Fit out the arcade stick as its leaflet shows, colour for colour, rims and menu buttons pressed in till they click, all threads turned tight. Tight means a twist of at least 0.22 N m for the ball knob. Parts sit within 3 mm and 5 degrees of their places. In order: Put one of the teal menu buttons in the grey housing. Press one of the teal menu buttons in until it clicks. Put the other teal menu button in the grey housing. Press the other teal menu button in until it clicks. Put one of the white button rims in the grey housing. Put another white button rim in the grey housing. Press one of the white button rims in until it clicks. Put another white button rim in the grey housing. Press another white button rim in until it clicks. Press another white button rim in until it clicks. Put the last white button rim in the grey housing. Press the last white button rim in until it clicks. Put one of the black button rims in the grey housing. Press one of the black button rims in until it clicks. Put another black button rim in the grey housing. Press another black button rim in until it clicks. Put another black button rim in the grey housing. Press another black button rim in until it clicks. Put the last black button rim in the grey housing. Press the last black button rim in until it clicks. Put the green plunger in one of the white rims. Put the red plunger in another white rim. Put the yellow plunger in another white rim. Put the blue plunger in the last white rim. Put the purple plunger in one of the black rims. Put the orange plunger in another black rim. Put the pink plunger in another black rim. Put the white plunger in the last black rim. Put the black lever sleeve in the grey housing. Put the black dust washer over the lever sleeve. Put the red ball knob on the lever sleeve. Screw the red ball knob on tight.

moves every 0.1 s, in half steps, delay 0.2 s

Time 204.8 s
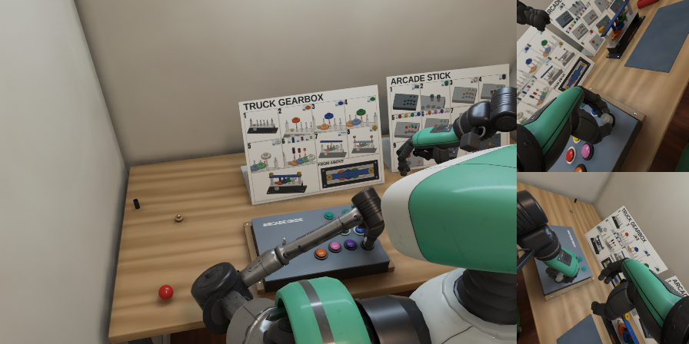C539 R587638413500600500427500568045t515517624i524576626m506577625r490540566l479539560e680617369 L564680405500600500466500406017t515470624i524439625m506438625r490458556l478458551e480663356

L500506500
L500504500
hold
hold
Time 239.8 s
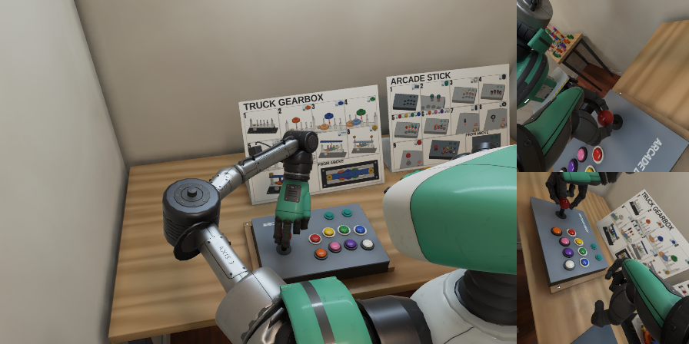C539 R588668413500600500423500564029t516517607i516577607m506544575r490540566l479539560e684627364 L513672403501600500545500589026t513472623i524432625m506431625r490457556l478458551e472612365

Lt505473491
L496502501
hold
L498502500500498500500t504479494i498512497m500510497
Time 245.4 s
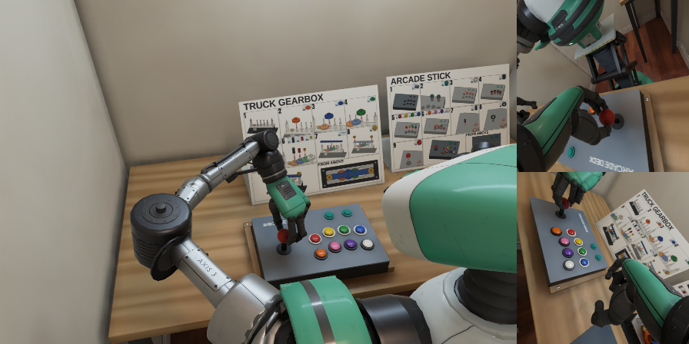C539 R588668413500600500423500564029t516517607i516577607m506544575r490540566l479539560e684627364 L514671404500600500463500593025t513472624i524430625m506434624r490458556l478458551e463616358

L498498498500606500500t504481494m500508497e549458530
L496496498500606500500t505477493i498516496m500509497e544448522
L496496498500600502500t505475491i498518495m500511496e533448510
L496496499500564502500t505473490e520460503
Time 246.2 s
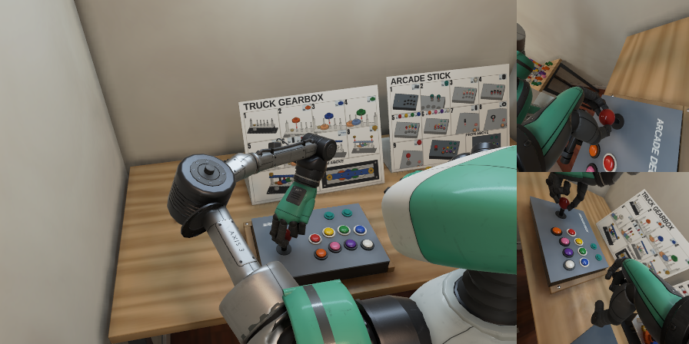C539 R588667413500600500423500564029t516517607i516577607m506544575r490540566l479539560e684626364 L514672403500600499555501583024t513472624i524431625m505434624r490457556l478458551e476604366

L496496501502496500500t505479493i498513496m500508496
L496496501502490500500t502493498i499505499m500503499
L496496501502476500500t500501500i500499500m500499500
L496498503502460500500t500501500i500499500m500499500
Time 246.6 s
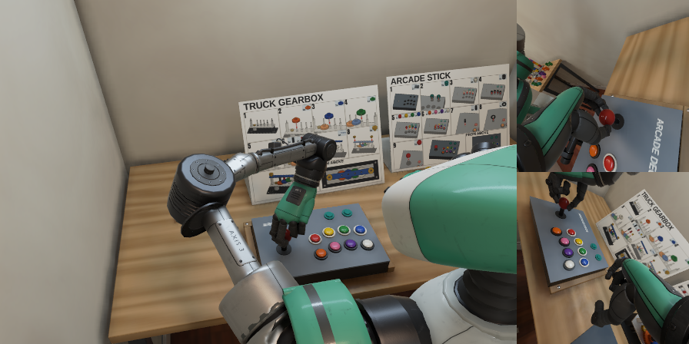C539 R588667413500600500423500564029t516517607i516577607m506544575r490540566l479539560e684626364 L514671403500600499552500586026t512473624i524430626m505434625r490457556l478458551e475604366

L498498504502432500500t501501500i500498500m500498500e487508494
L498500504502406500500t502501500i500498500m500498500
L498500502500394500500t502506500i500494500m500495500r500501501l500501501e463512477
L498502502500390500500t502506501m501494500r500500503
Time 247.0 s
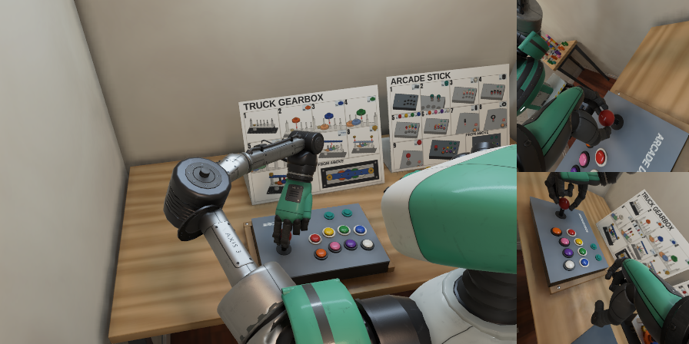C539 R588667413499600500423500564029t516517607i516577607m506544575r490540566l479539560e684626364 L514671403500600500503500600031t512475624i524428626m505430625r490457556l478458551e472606364

L498500502502390500500i500498500r500502506l501502505e445500455
L496500501502390500500i500502500m501499500r500501504l501501504
L496498499502392498500t501500500r500503504e436496433
L498500500500392498500r500502504l501501503
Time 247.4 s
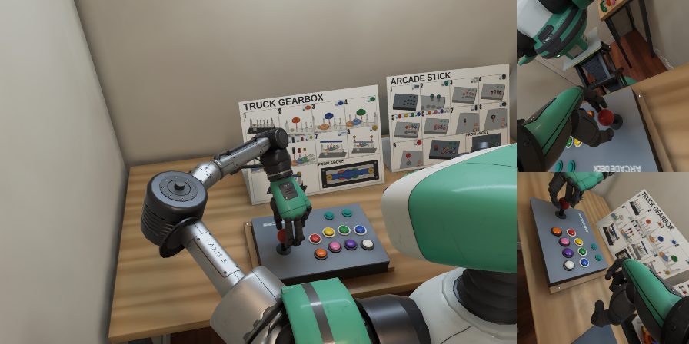C539 R588667414499600500423500564029t516517607i516577607m506544575r490540566l479539560e684626364 L513671404499600500440499580041t514481625i524424626m506425625r490459561l479460555e462607356

L498498500502390498500
L496500499502390498500l500501503
L496498498502390498500r500499501
L498498498502392498500r500499501
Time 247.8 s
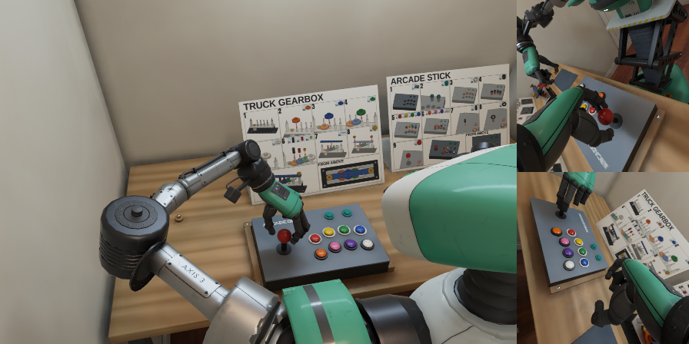C539 R588668413499600500423500564029t516517607i516577607m506544575r490540566l479539560e684626364 L512672404499600500401499516040t515480625i524426626m507426625r490461565l479461558e450608340

L500496498502398498500l500499501
L500496498502406498500
L500496498502412498500
L502496496502416498500e490504466
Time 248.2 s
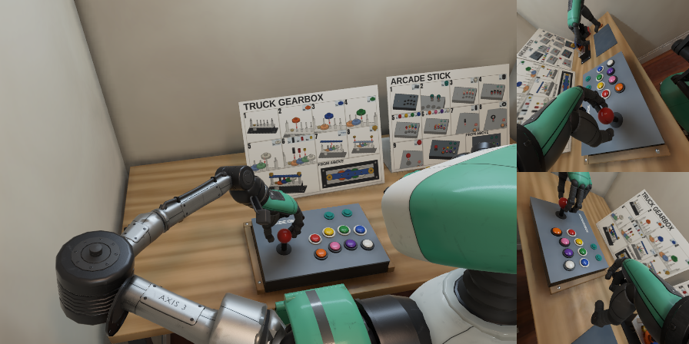C539 R588667413500600500423500564029t516517607i516577607m506544575r490540566l479539560e684626364 L511672404499600499420499440040t515480625i524425626m507426625r490460566l478461560e444608325

L502496496502418498500e492518481
L501498496500414500500e496528501
L500498498500410500500e499528522
L500498500500402502500
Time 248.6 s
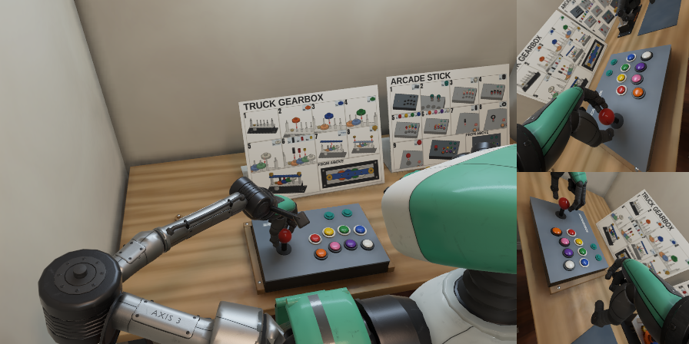C539 R588668413500600500423500564029t516517607i516577607m506544575r490540566l479539560e684626364 L511672403500600499468499405040t515480625i524426626m507426625r490460566l478461560e442611321

L502498498502398502500
L502498498502424502500
L502498500502464502500
hold
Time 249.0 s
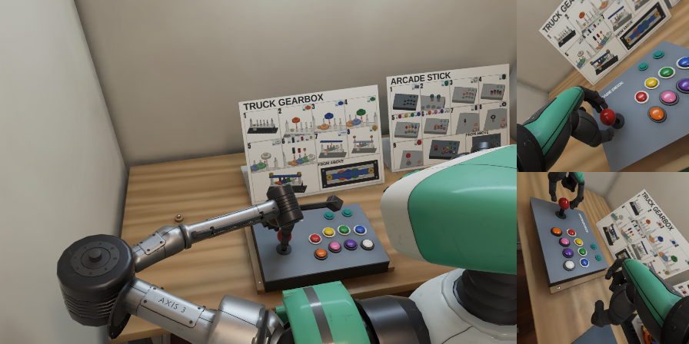C539 R588668413500600500423500564029t516517607i516577607m506544575r490540566l479539560e684626364 L512671403500600501527500404039t515480625i524426626m507426625r490460566l478461560e446610332

hold
L500500498498504500500t500499500i500502500m500501500
L500500500498510500500t500493500i500506500m500506500
L500500500500522500500t500489500i500506500m500511500
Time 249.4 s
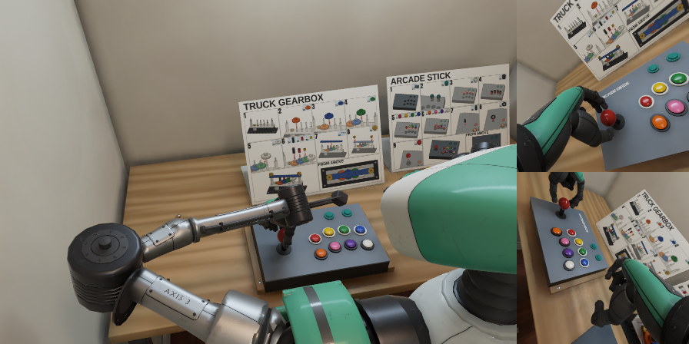C539 R588667413500600500423500564029t516517607i516577607m506544575r490540566l479539560e684626364 L512671403500600500526500404038t515480625i524427626m507426625r490460566l478461560e446610333

L500500500500538500500t500495500i500506500m500505500
L498500500500564500500t500501499i500501499m500505500e480514451
L498502500500586498500t501492498i499506498m500502499
L500500502500594498500t502480495i498512497m499507497r500500497l501500498
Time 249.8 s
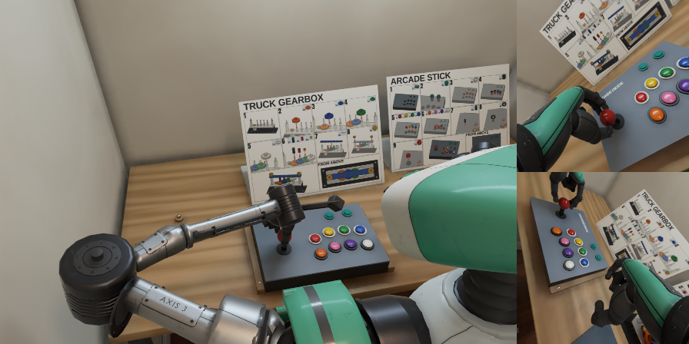C539 R588667413500600500423500564029t516517607i516577607m506544575r490540566l479539560e684626364 L511671403499600500492500400029t515476624i524429626m506434625r490460566l478461560e444612327

L502500500500592498500t503471490i498517496m499512495
L502500500500590498500t503471489i498519495m499513494r500500497l501500497
L502500500500590498500i498520494r500500497e504500517
L504500501500592498500i497520494l501500498
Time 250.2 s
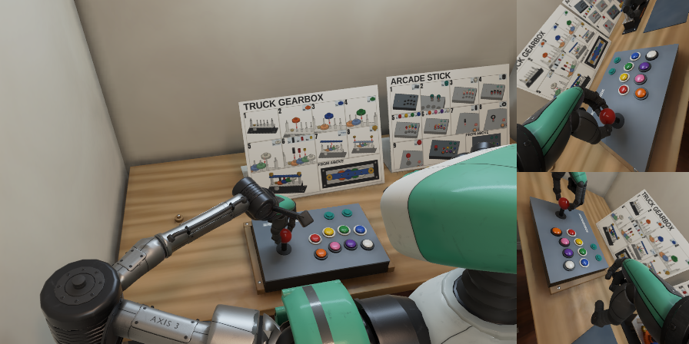C539 R588668414500600500423500564029t516517607i516577607m506544575r490540566l479539560e684626364 L511672404499600500439500421023t515471624i524429626m505436624r490460563l479461557e442615321

L504500501498596500500r500500497l500500498
L504500499498602500500m501512495r500500497l500500498
L504500499500608500500e531502576
L504500497500608498500r500499497l500499498
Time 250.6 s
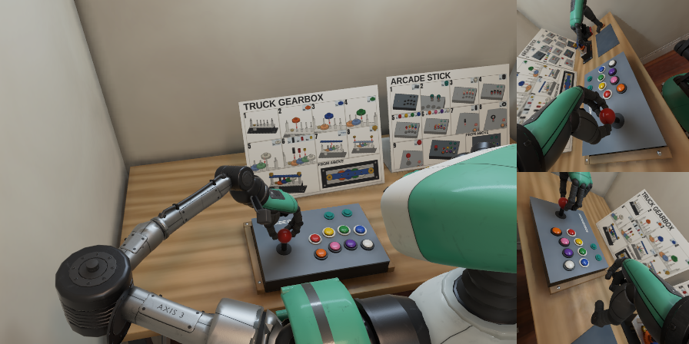C539 R588668414500600500423500564029t516517607i516577607m506544575r490540566l479539560e684626364 L512672404500600500403500477023t514471624i524430626m505436624r490460560l479460555e445615331

L503500494498608500500e548500585
L501500494498608502500
L501500494500608502500i497520494m500512496r500499499l500499498e560498580
L499500494500608502500
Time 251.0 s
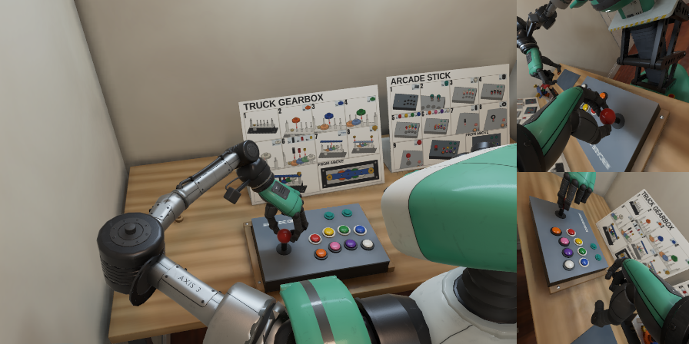C539 R588668414500600500423500564029t516517607i516577607m506544575r490540566l479539560e684626364 L514672405501600500420501560023t514471624i525430626m506436624r490459557l478459553e454616348

L499498494500608502500e561490560
L497498494499606504500t505472489m500511496r499499499
L497498496499606504500e555474541
L495498495500606502500e549460530
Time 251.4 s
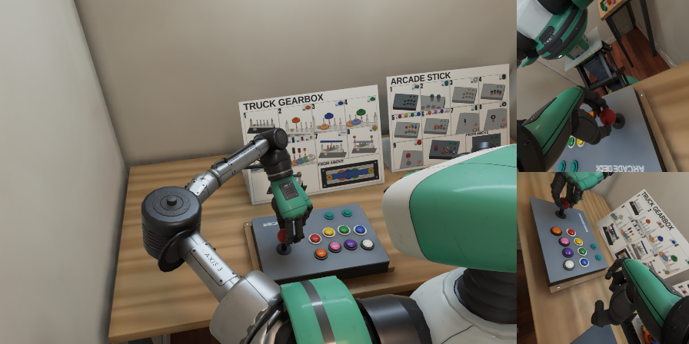C539 R588668414500600500423500564029t516517607i516577607m506544575r490540566l479539560e684626364 L515672404501600500483500599023t513472624i525431626m506437624r490458556l478459551e466615361

L494498497502608502500t506473490i497518494m500509496r500499499e540452519
L492498499502598502500
L492496501499560504500
hold
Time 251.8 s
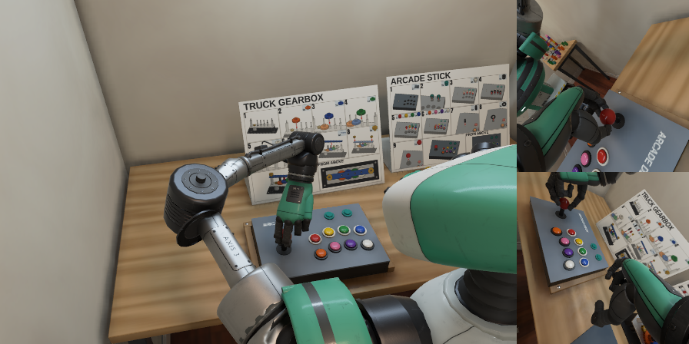C539 R588668413499600500423499564029t516517607i516577607m506544575r490540566l479539560e684626364 L515672402501600499551500586023t514472624i525431626m506437624r490457556l478459551e474608365

L494496503502504502500
hold
hold
L494496503502496502500t504480494i498513497m500507498e500492498
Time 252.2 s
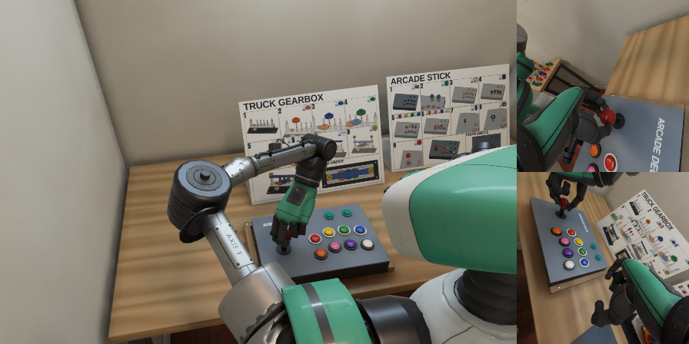C539 R588667413500600500423500564029t516517607i516577607m506544575r490540566l479539560e684626364 L515672402501600499555500583023t514472624i525430626m506437624r490457556l478459551e474608366

L493496505502490502500t501494498i499504499m500502499e500494498
L493496505502476502500t500501500i500499500m500499500
L494498503502460502500t501501500i500499500m500499500
L494500503502432502500t502502500i500499500m500499499e487508494
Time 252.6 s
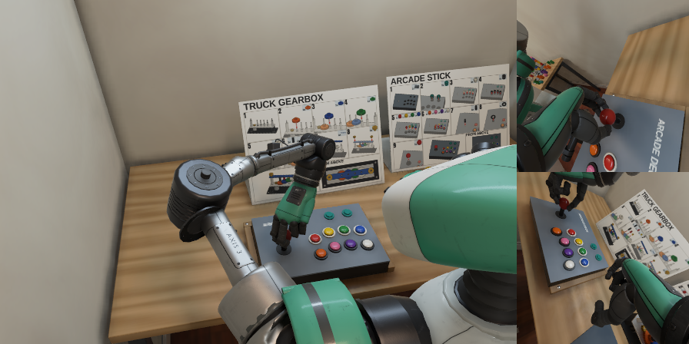C539 R588667413499600500423499564029t516517607i516577607m506544575r490540566l479539560e684626364 L514671403501600499546500589027t512473624i525429626m505434625r490457556l478459551e474607366

L495500505502408502500t502502500i500498500m500499499
L495500505502394502500t502506500i500494500m500494500r500501502l500501501e463508475
L496500503502392502500t502507500i499496499m501493500r500502504l500501503
L494500501502392502500t501505500i499499499m501493500e445504455
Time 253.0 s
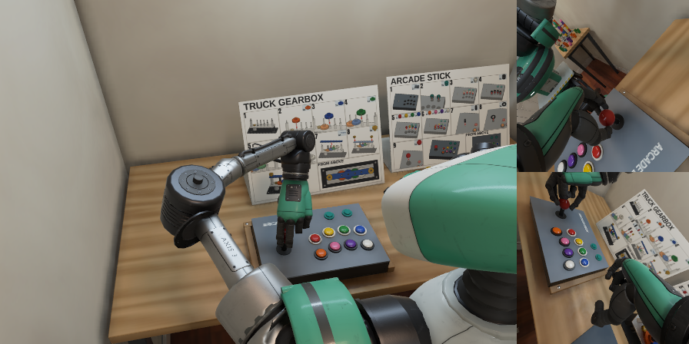C539 R588668414500600500423500564029t516517607i516577607m506544575r490540566l479539560e684626364 L514672403501600499493501600033t514477624i525426626m505431624r490457556l478459551e470609363

L494500501502392500500i499501500m501497501r500501506l501501506
L494498501502390500500t500499500l501500504e438498436
L496500501500390500500t500499500r500500504
L496500499500390500500r500500502l500500502e442494420
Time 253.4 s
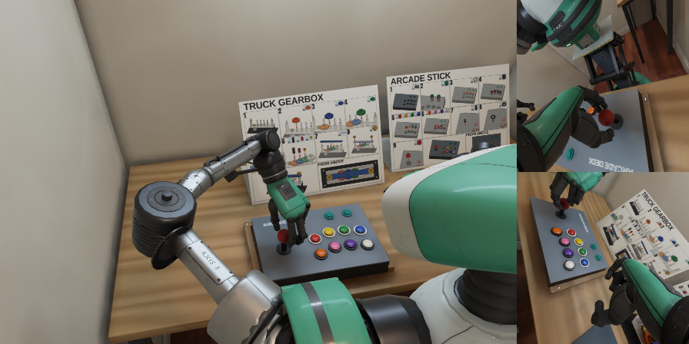C539 R588668413499600500423500564029t516517607i516577607m506544575r490540566l479539560e684626364 L513672404500600500420500560041t515481624i524425626m507425625r490459563l479460557e458610353

L494500497502392500500r500500502
L494498497502392500500
L496498498502392500500r500500501e463496415
L498496498502398498500l501501501
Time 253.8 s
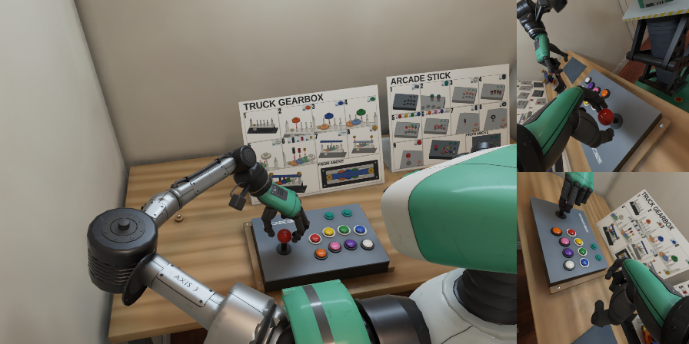C539 R588668413500600500423500564029t516517607i516577607m506544575r490540566l479539560e684626364 L512672404499600500400499498040t515481624i524425626m507426626r490459565l478460559e448610336

L498496498502406498500
L500498498502412498500
L500498498502416500500e492500469
L502498496500416500500e492516483
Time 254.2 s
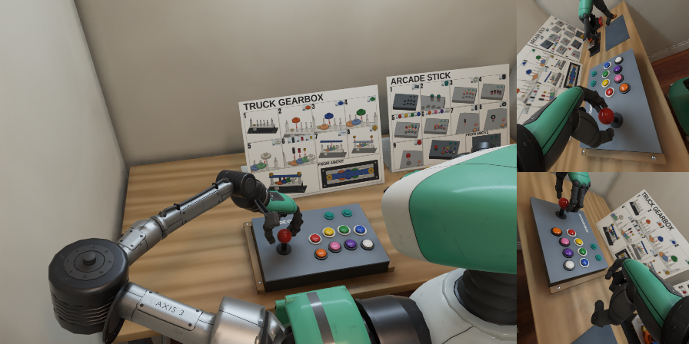C539 R588667413500600500423500564029t516517607i516577607m506544575r490540566l479539560e684626364 L512672403500600499424499435040t515481624i524425626m507426626r490459566l479461560e443608323

L501498496500414500500e496530501
L500498498502410502500e499528522
L500496500502404502500
L502498500502398502500
